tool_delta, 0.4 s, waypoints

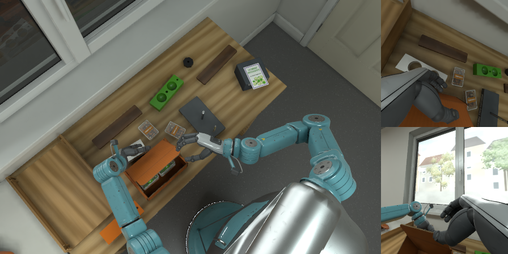R 21 1033 244, -79 55 -28, -58 -51 63, 34, tips 15 22 124, 21 72 125, 4 72 125. L -139 1196 304, 81 40 43, 53 -81 -24, 58, tips 15 -10 125, 21 -83 126, 4 -83 125. Base. Camera 1319, 4 95 31, 100 -4 0

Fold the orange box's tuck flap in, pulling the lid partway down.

R539489553507512481499t500500500i500500500m500500500 L501499503500500500501t500501500i500500500m500500500 B500500500
